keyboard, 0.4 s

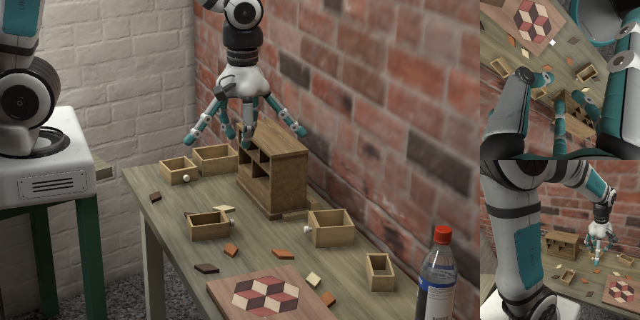R 3 553 1390, 0 100 0, -18 0 98, 41, tips 0 -29 146, 111 -36 131, 17 23 147, -17 23 147, -111 -36 131. Base. Camera 1579, 0 40 92, 100 0 0

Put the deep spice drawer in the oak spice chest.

> d1 f8
